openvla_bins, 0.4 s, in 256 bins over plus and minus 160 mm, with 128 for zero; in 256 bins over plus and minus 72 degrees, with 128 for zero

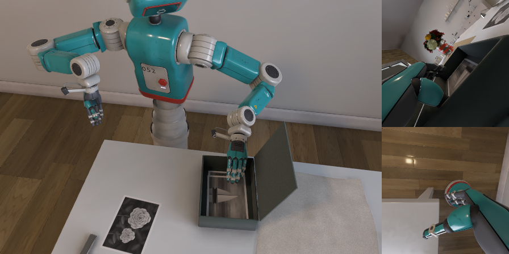R -281 -18 940, 33 94 -4, -37 17 91, 63, tips 10 -7 82, 14 68 83, 2 69 83, -8 69 81, -19 68 68. L 104 127 850, -12 97 20, 13 -18 97, 63, tips 10 7 81, 14 -69 82, 2 -69 83, -8 -69 80, -18 -68 68. Camera 728, 0 -71 -71

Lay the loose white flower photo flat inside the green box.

128 128 128 128 128 128 255 128 128 128 128 128 128 128 128 128 128 128 128 128 128 128 128 125 125 128 128 128 255 128 128 128 128 128 128 128 128 128 128 128 128 128 128 128
